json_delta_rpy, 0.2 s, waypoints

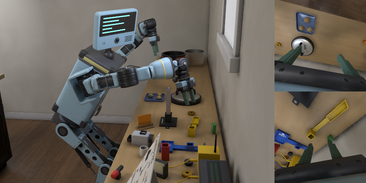R 659 -286 170, 28 -19 -94, 58 82 0, 45. L 404 318 309, 21 -1 -98, -1 100 -1, 110. Base. Camera 669 -1886 792, -17 93 -33, 98 17 -3

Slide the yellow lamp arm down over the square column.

{"right": {"position": {"x": 8.2, "y": -0.5, "z": -24.3}, "rotation": {"roll": 3.2, "pitch": 4.6, "yaw": -17.4}}, "left": {"position": {"x": -0.2, "y": -0.1, "z": 0.2}}}
